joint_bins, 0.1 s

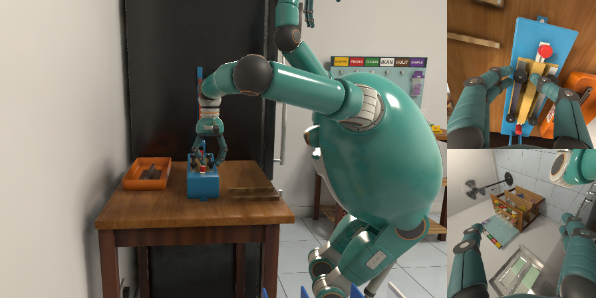R joints 160 -4 41 79 2 115 26, 119 -243 624, -49 -50 -71, 70 26 -66, 126, tips 0 -75 146, 12 74 147, -12 74 147. L joints 122 62 -89 103 -77 80 87, 501 137 100, 0 0 -100, 93 37 0, 28, tips 0 23 146, 12 -22 147, -12 -22 147. Torso joints 394. Base. Camera 307 1211 381, 13 -97 -21, -99 -14 1

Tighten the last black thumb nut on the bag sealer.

128 128 128 128 128 128 128 255 128 128 128 128 128 128 128 128 128 130 127 125 127 130 128 171 57 128 128 128 128 128 128 128 128 128 128 128 128 128
